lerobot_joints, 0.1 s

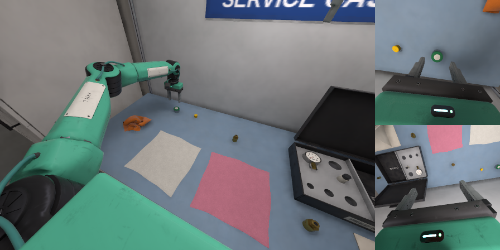R joints 134 19 -101 57 -56 115 -139, 615 -153 555, 0 0 -100, 0 100 0, 110. L joints 100 39 -115 54 -73 80 -168, 756 435 114, 0 1 -100, -1 100 1, 64. Torso joints 623. Base. Head 26 43. Camera 131 37 569, 66 32 -69, 43 -90 0
{"right_j1.pos": 134.0, "right_j2.pos": 18.7, "right_j3.pos": -101.5, "right_j4.pos": 56.6, "right_j5.pos": -56.0, "right_j6.pos": 115.1, "right_j7.pos": -138.6, "right_grip.pos": 100, "left_j1.pos": 100.3, "left_j2.pos": 39.0, "left_j3.pos": -114.8, "left_j4.pos": 53.8, "left_j5.pos": -73.0, "left_j6.pos": 79.9, "left_j7.pos": -167.8, "left_grip.pos": 58, "t1.pos": 623.5, "forward.pos": 0.0, "left.pos": 0.0, "turn_left.pos": 0.0, "pan.pos": 25.7, "tilt.pos": 43.1}

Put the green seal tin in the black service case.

{"right_j1.pos": 134.0, "right_j2.pos": 18.6, "right_j3.pos": -101.5, "right_j4.pos": 56.5, "right_j5.pos": -56.0, "right_j6.pos": 115.1, "right_j7.pos": -138.7, "right_grip.pos": 100, "left_j1.pos": 100.0, "left_j2.pos": 38.9, "left_j3.pos": -114.8, "left_j4.pos": 53.4, "left_j5.pos": -73.0, "left_j6.pos": 79.9, "left_j7.pos": -167.7, "left_grip.pos": 58, "t1.pos": 623.4, "forward.pos": -0.1, "left.pos": 0.0, "turn_left.pos": 0.0, "pan.pos": 25.7, "tilt.pos": 43.1}
